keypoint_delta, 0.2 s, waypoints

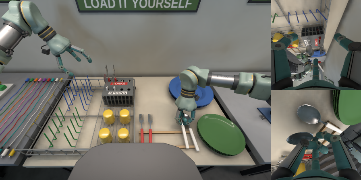R 234 529 283, -1 91 -41, 6 -41 -91, 13, tips 0 25 108, 10 4 145, -8 3 144. L -278 320 487, 42 90 8, -42 11 90, 109, tips 0 63 146, 54 -31 147, -54 -31 146. Base. Head 0 46. Camera 1330, 0 72 69, 100 0 0

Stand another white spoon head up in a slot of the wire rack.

R496433502491505525496522547t500500500i494499498m505499498 L500500500498500503501499495t500500500i500500500m500500500 B500500500
